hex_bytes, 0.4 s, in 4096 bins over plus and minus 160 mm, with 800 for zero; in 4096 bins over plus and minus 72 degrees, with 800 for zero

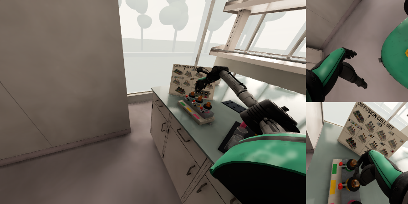R 342 332 681, -17 98 2, 10 -1 99, 0, tips 17 40 107, 19 52 108, 6 43 74, -10 40 66, -21 39 59. L -311 920 -184, -7 98 -20, 46 -14 -87, 96, tips 15 12 123, 21 -106 124, 4 -106 125, -13 -107 122, -28 -104 102. Base. Head -32 28. Camera 1338, 3 55 84, 100 -5 0

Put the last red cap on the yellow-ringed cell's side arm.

8616ED8428477A4638FE87FE8027EC8047E37ED8017FF7D68008007D88088097E5800800800800800800000800800800800800800800800800800800800800800800800800800800800
